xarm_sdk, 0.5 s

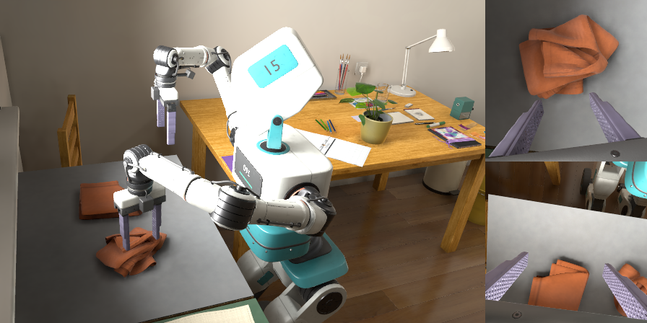R 320 -303 1036, 0 0 -100, 0 100 0, 128. L 478 58 891, 0 -1 -100, -96 -27 0, 79. Base. Camera 670 1104 1739, -36 -80 -49, -92 37 8
right.set_servo_cartesian([319.5, -302.6, 1035.8, 180.0, 0.1, 179.9])
right.set_gripper_position(850)
left.set_servo_cartesian([478.0, 58.4, 890.7, 179.9, -0.3, -74.1])
left.set_gripper_position(525)
base.move(0.0, 0.0, 0.0)

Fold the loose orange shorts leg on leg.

right.set_servo_cartesian([319.5, -302.8, 1035.8, 180.0, 0.1, 179.9])
left.set_servo_cartesian([485.8, 67.6, 862.7, 179.9, 0.0, -90.4])
left.set_gripper_position(498)
base.move(0.1, 0.0, 0.0)
